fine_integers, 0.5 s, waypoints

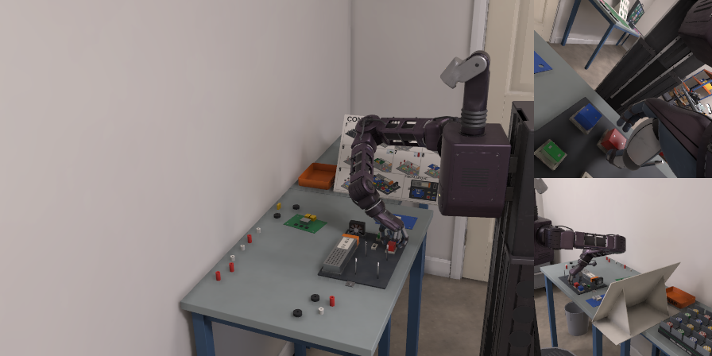R 245 -78 34, -1 4 -100, -98 20 2, 35, tips 13 14 104, 21 62 105, 6 62 105, -8 34 52, -18 33 47. Base. Camera 268 1549 992, 20 -89 -41, -98 -20 -5
24525,-7847,3443,-19746,24212,596,3512,1268,1450,10426,2102,6231,10470,592,6213,10490,-826,3408,5245,-1827,3311,4653,0,0,0

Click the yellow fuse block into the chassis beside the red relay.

24536,-7845,4509,-19639,24295,613,3306,1226,1602,10393,2015,6214,10471,490,6221,10488,-826,3390,5528,-1828,3304,4784,14,21,2
